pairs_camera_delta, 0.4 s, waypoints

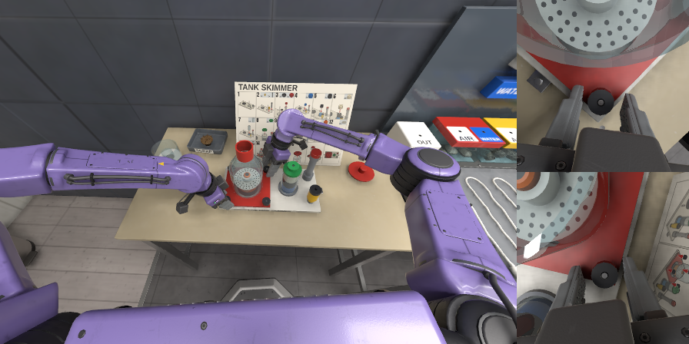R 35 -13 706, -29 65 71, -36 -76 55, 45. L -110 93 626, 26 43 86, 51 69 -50, 44. Base. Head -3 54. Camera 1383, 0 -59 -81

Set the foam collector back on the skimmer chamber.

R: position x=+26 y=-60 z=-80 rotation rx=+0.7 ry=+4.9 rz=+4.2 | L: position x=-48 y=-66 z=-25 rotation rx=-1.6 ry=-5.3 rz=-2.5 | base forward=+0 left=+0 turn_left=+0.0 | head pan=+0.1 tilt=+0.0
